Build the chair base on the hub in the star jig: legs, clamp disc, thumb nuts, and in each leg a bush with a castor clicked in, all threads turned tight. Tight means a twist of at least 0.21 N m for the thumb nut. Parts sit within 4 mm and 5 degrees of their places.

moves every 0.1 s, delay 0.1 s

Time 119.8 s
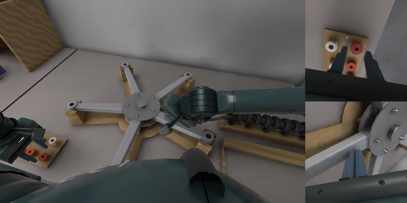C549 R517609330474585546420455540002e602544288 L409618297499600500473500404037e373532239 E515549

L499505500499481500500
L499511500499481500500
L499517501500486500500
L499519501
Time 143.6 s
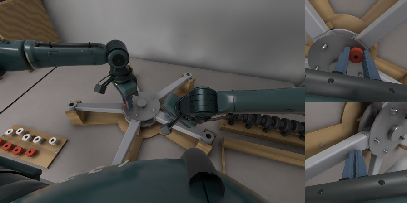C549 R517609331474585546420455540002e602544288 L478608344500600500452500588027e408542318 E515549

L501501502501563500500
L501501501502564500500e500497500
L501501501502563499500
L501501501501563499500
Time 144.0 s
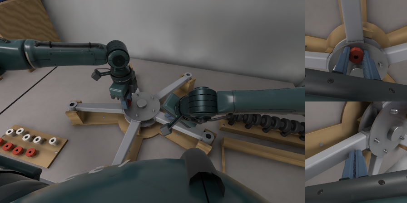C549 R517609330474585546420455540002e602544288 L478609344500600500539500592027e408542319 E515549

L501501501501562499500e500498500
L501501501501562499500
L501501501501562499500
L501501501501564499500e498498499
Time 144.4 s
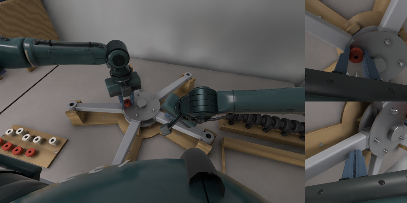C549 R517609330474585546420455540002e602544288 L478608344500600500596500528027e409540319 E515549

L501501501501563499500
L501501501501564499500
L501501501501563499500e498498499
L501501501501556499500
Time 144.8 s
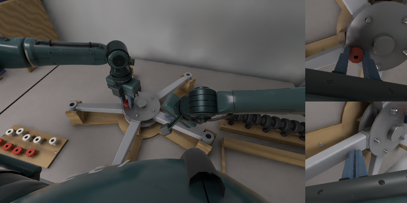C549 R517609330474585546420455540002e602544288 L478609344500600501582501442027e409540319 E515549

L500501501500515499500
L500501501500471499510e498499499
L500501501500446499500
L500501502500441499500
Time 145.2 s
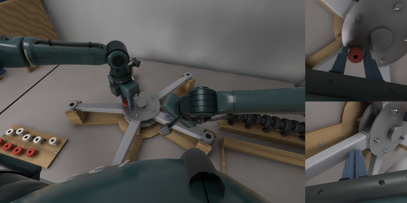C549 R517609331474585546420455540002e602544289 L478609344500600501579500439037e409539319 E515549

L500502502499441499500
L500502501499441500500e500502500
L500501502499440500500
L500501502499441500500e499498500
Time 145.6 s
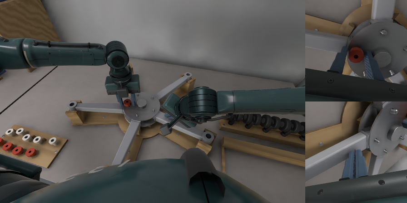C549 R517609331474585546420455540002e602544288 L478609344500600501598499519037e408541319 E515549

L499502502499442499500
L500501501499441500500
L500501501499440500500
L500501501499441500500
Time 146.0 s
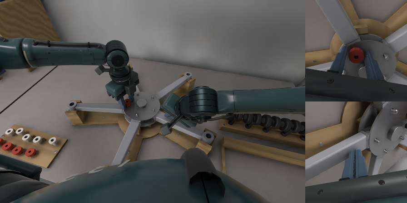C549 R517609331474585546420455540002e602544288 L478608344500600501552499586037e408541318 E515549

L500502502499441500500e500501500
L500501502499441500500
L500501502499441500500
L500501501499441500500e500502500
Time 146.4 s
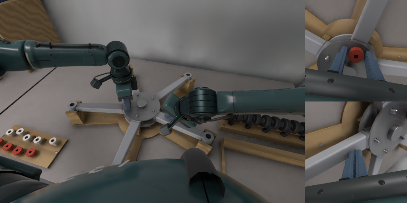C549 R517609331474585546420455540002e602544289 L478609344500600501471499596037e408542319 E515549

L500502501499441499500
L501501501499441499500
L500501501499441500500e500501500
L500501502499442500500
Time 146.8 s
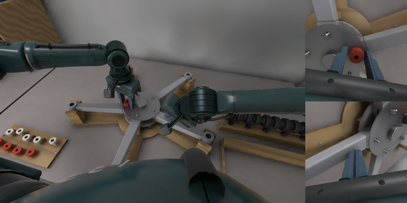C549 R517609331474585546420455540002e602544288 L478609344500600501409500542037e408543318 E515549

L500501502499441500500
L500502501499449500484
L500501501500486500500e500499500
L500501501500529500500
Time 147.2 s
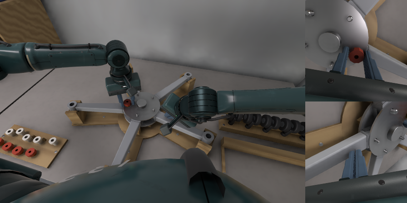C549 R517609331474585546420455540002e602544288 L478609344500600500405500470030e408544318 E515549

L501501501500553500500
L500501501501558500500e500498500
L500501501501557500500
L500501501500558500500
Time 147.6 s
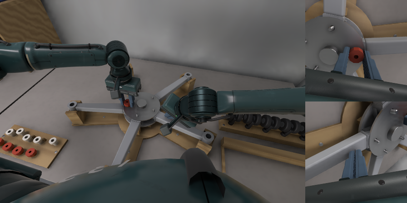C549 R517609330474585546420455540002e602544288 L478609344500600501408500539029e408544318 E515549

L500501501500557500500e501495501
L500501501501557500500
L500501501501557500500
L500501501501557501500
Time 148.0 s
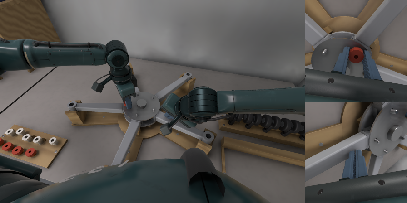C549 R517609330474585546420455540002e602544288 L478609344501600501466500594029e408542318 E515549

L500501501501558501500
L500501501501556500500e500497500
L500501502501547500500
L500501502501537500500
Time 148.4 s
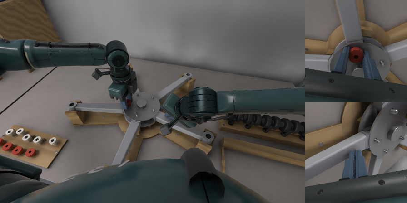C549 R517609330474585546420455540002e602544288 L478609344500600500543500590029e408542318 E515549

L500501502501530500500
L500501502501529500500
L500501502502529499500e498497499
L500501502501529499500
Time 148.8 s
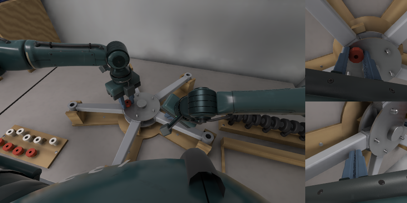C549 R517609331474585546420455540002e602544288 L478609344500600500578500563029e408542319 E515549

L501501502501529499500
L501501502501529499500
L501501502501529499500
L500501502501528499500
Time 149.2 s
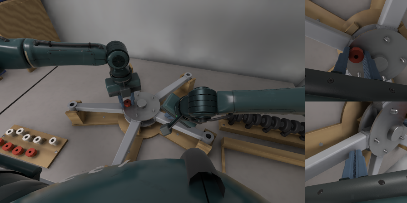C549 R517609331474585546420455540002e602544288 L478609344500600501597500526029e408541319 E515549

L500501501501522499500
L500501501500498500500
hold
hold
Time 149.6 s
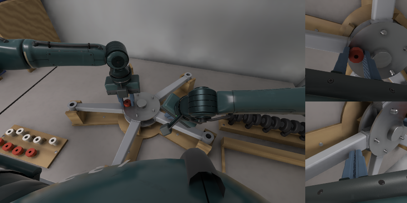C549 R517609331474585546420455540002e602544288 L478609344500600502599499512029e408541318 E515549

L500501502499499500490
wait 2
L500501502499505500500
L500501502499511500500
L500501502500511500500
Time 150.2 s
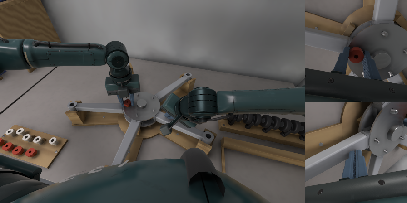C549 R517609331474585546420455540002e602544289 L478609344500600501599499511029e408541319 E515549

hold
hold
L500501501500517500500
L500501501500530500500
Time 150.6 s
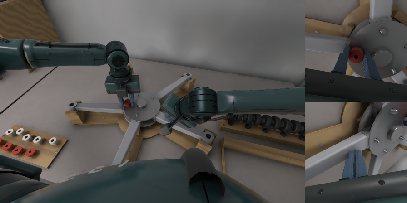C549 R517609331474585546420455540002e602544289 L478609344500600501600500502029e408541319 E515549

L500501501500524500500
L500501502500510500500
hold
hold
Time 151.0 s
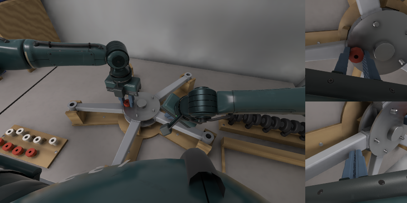C549 R517609331474585546420455540002e602544288 L478609344500600501597500474027e408541319 E515549

L500501501500514500500e499495500
L500501501500525500500
L500501501500520500500
L500501501500509500500
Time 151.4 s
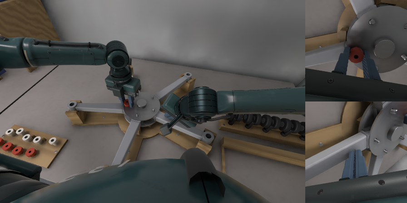C549 R517609331474585546420455540002e602544288 L478609344500600501591500458027e408540319 E515549

hold
hold
L500501502500502500510
hold
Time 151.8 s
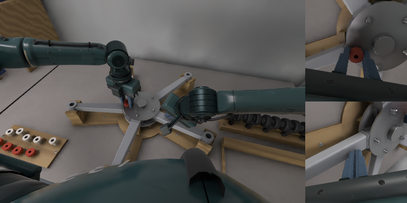C549 R517609331474585546420455540002e602544288 L478609344500600501588500453027e408540319 E515549

hold
hold
L500495501
L499483501499499500500
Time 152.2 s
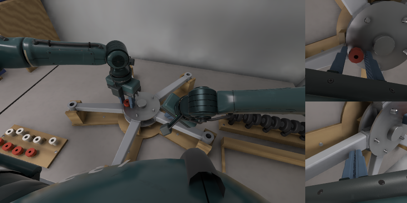C549 R517609331474585546420455540002e602544288 L478609344500600501587501451037e408540319 E515549

L490479497499487500500
L474486491500468500500
L461495486500453499500
L456499485499448499500
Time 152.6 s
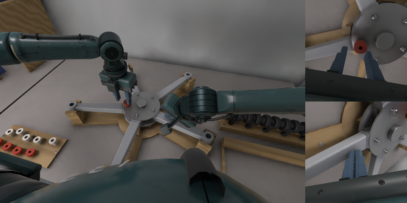C549 R517609331474585546420455540002e602544288 L473602342500600501596500470037e403538315 E515549

L457501484498447500500e465498467
L457502484498447500500
L457503484499446500500
L456503484499446500500
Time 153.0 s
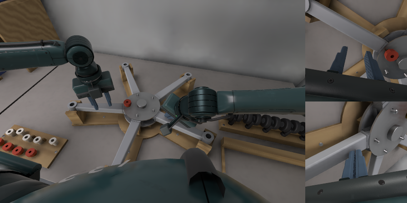C549 R517609331474585546420455540002e602544288 L455602335501600501590499544037e388538301 E515549

L457502485499447500500
L456502485499447500500
L457502485499447500500
L456502484499446501500
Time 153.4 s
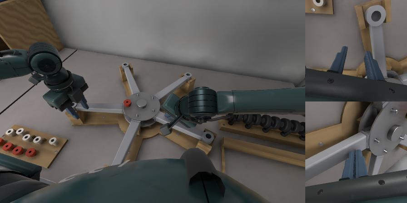C549 R517609331474585546420455540002e602544288 L437602327501600502534498594037e377538282 E515549

L457502483499446501500e488500452
Re497508501 L458502482499447500500e492502451
L459502479499446500500e495501449
L461502477499447500500e498501450
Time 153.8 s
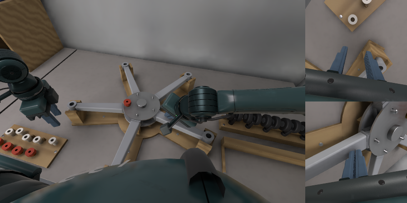C549 R517608331474585546420455540002e602544288 L419602319500600501459499591037e372538261 E515549

L462504474499447500500e502501451
L463507472499447500500e505501450
L467516473499452500500e507499458
Re497508501 L473530478499461501500e506499471
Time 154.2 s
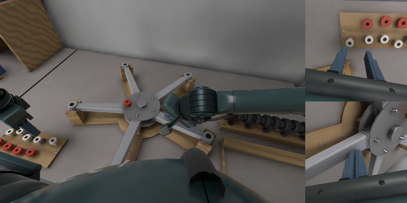C549 R517609331474585546420455540002e602544288 L403604308500600501407499537037e373539240 E515549

Re497507501 L482535487500475501500e503500487
L492531495500488500500e501501500
L498520499
L500510501
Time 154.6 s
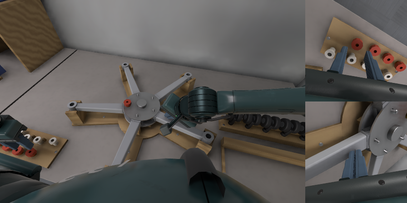C549 R517609331474585546420455540002e602544288 L395616301499600501400499498037e374538233 E515549

hold
hold
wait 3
L501500502
hold
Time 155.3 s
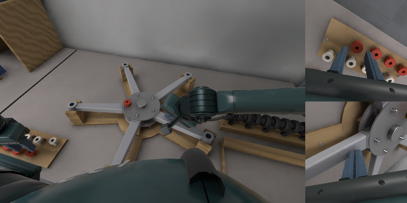C549 R517609331474585546420455540002e602544288 L395618301499600500400499498037e374538234 E515549

hold
hold
L499502500499510500500
L498505500499520501500
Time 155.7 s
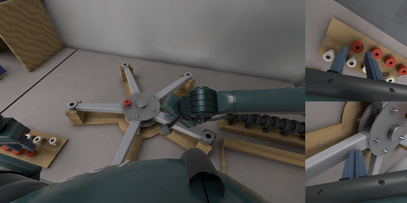C549 R517609331474585546420455540002e602544288 L396618301499600500400499499037e374538234 E515549

L498511500500521501500
L499517500500517500500e498501506
L499520500500510500500e498502507
L500519502e497502508
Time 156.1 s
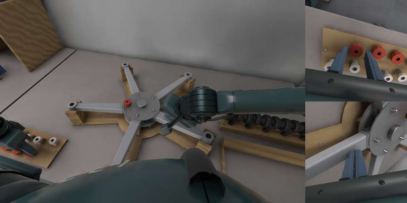C549 R517609331474585546420455540002e602544289 L395623301499600500404499526037e373537236 E515549

L500512501e498501506
L500505501499500500480e500501501
L500502501
hold
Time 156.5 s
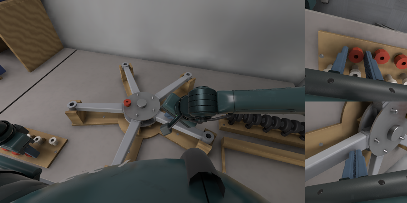C549 R517609331474585546420455540002e602544288 L395627301499600500404499528030e373538238 E515549

hold
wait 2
L500488501
L500474502
L500458502e504498482
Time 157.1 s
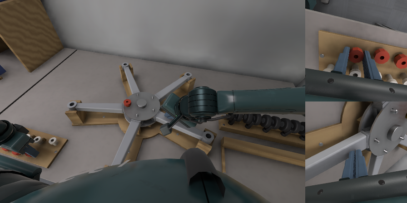C549 R517609331474585546420455540002e602544288 L395625301499600500404499527029e373538237 E515549

L503450504500498500500e503500484
L513452514500491500500e499502503
L525463524499484500500
L537479534499477500500
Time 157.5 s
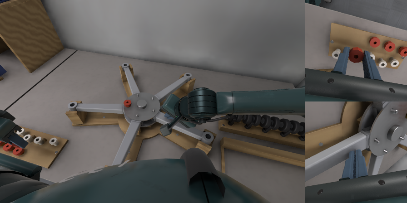C549 R517609331474585546420455540002e602544289 L397607303499600500403499523029e374538233 E515549

L544494537500473499500
L549500537500471499500
L551501534500470500500
L553502532500470500500
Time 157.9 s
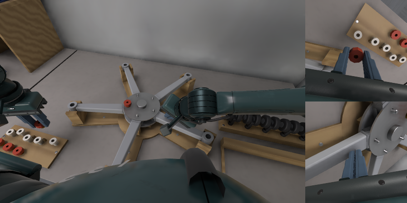C549 R517609331474585546420455540002e602544288 L414601317499600500401499487029e372538256 E515549

L553502531500470500500
L552501530500470499500
L552501529500470499500
L553501530501470500500
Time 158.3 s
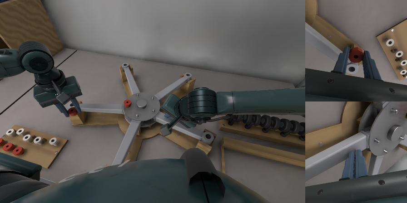C549 R517609331474585546420455540002e602544288 L435602329498600500415498447029e378538283 E515549

L553501530500470500500
L553501531500470500500e539498550
L552501530501470499500e542497544
L552501530501470500500e544498539
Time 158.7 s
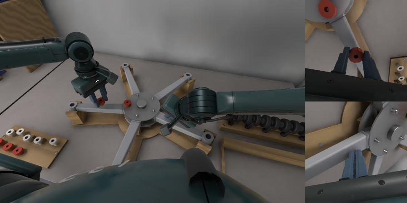C549 R517609331474585546420455540002e602544288 L458601341499600499445499417029e393538306 E515549

L551501530500471500500
L550501529500472500500
L543502525501476499500
L529508517501483499500
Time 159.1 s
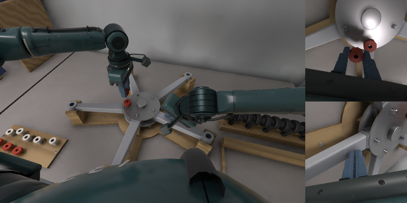C549 R517609330474585546420455540002e602544288 L479601353499600499483499401029e412538321 E515549

L514512510501491500500
L504511505
hold
hold
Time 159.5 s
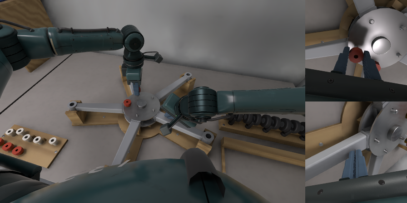C549 R517609331474585546420455540002e602544288 L487604357499600501499501400029e420540325 E515549

hold
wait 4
L500502502499500499500
hold
L501503502
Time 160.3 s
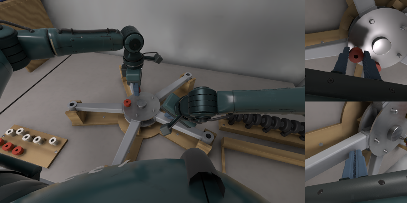C549 R517609331474585546420455540002e602544288 L487604357499600501499501400029e420540325 E515549

L501503501499500500500
L500505501
L500506501
L500507502
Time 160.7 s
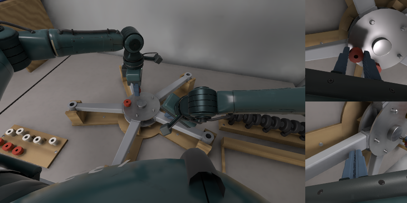C549 R517609331474585546420455540002e602544288 L487605357500600499499499400029e420541325 E515549

L500508502
L500507501
hold
L500501501
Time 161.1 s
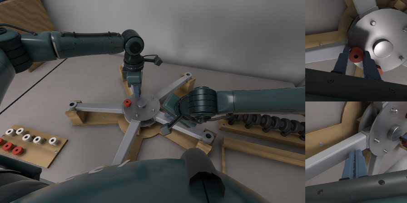C549 R517609331474585546420455540002e602544289 L487607357500600500499500400029e421542325 E515549

hold
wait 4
L499501501500524500500
L499501501500548500500
L499501501500560499500e500500500
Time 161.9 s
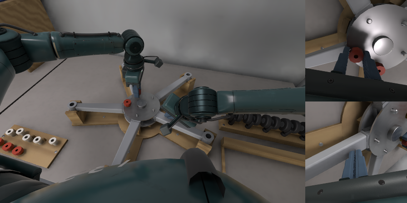C549 R517609330474585546420455540002e602544288 L487607357500600500478499403029e421542325 E515549

L499501501500561499500
L499501501500562499500
L499501501500561499500e499497500
L499501501500562499500
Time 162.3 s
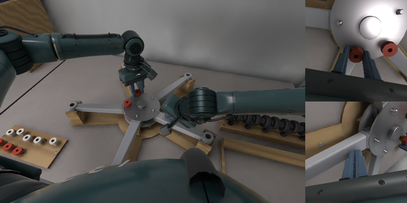C549 R517609331474585546420455540002e602544288 L487608357499600499411499454029e421542325 E515549

L498501501500561499500
L498501501500561499500
L498501501500561499500e499497500
L498501501500560499500
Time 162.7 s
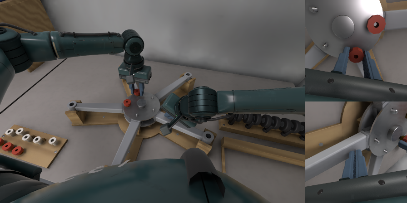C549 R517609330474585546420455540002e602544288 L487607357499600500408499539029e420541325 E515549

L498501502499560499500
L498501502499561500500e498499499
L498501502500561500500
L499501502500561500500
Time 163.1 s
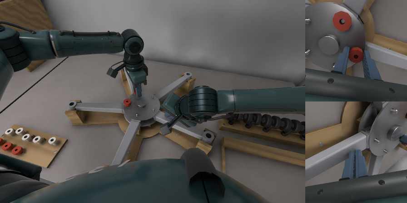C549 R517608331474585546420455540002e602544288 L487607357499600500470500595029e420541325 E515549

L499501502499561500500e500498500
L499501502499561500500
L499501502500562499500
L499501502500562499500e500500500
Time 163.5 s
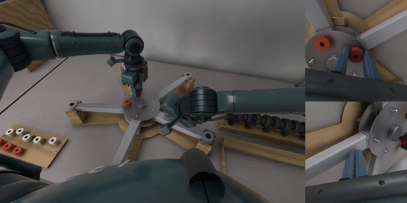C549 R517609331474585546420455540002e602544288 L487607357499600500553500585029e421540325 E515549

L499501502500561500500
L499501502500560500500
L499501502500561500500e499497500
L499501502500561499500
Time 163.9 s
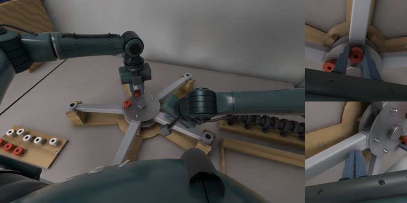C549 R517610331474585546420455540002e602544288 L487608357500600500599500514029e421541325 E515549

L499501502500561499500
L499501502500561499500
L499501501500554499500e500499500
L499501501500512499500
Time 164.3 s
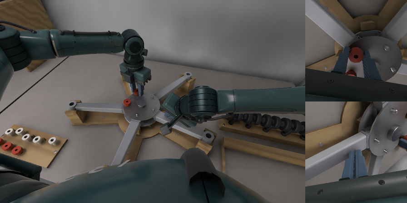C549 R517608331474585546420455540002e602544288 L487607357499600500575500434029e421540325 E515549

L499501501499467500510
L499501501499442500508e500501500
L500501502500437500500
L500501502500437500500e499498500
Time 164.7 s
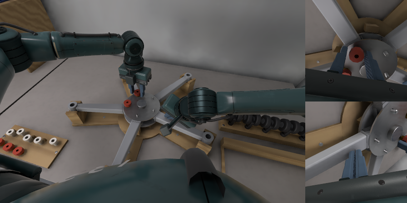C549 R517610331474585546420455540002e602545288 L487608357500600500596500472037e421541325 E515549

L500502501500437500500
L500501501499437500500
L500501501499437500500
R501515499 L500502501499437501500e500498500
